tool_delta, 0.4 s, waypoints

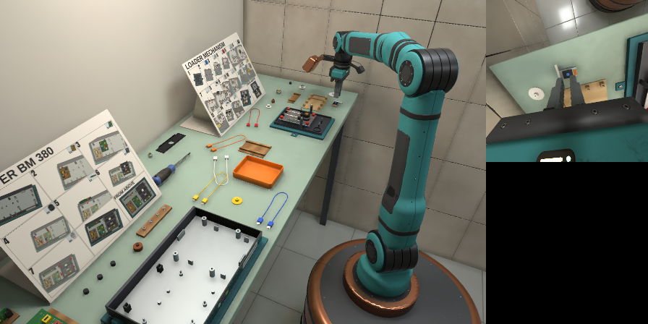R 406 708 1460, 0 100 0, -50 0 -86, 13. Base. Camera 1613, 0 59 81, 100 0 0

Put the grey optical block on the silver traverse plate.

R500501521500500499536 B500500500
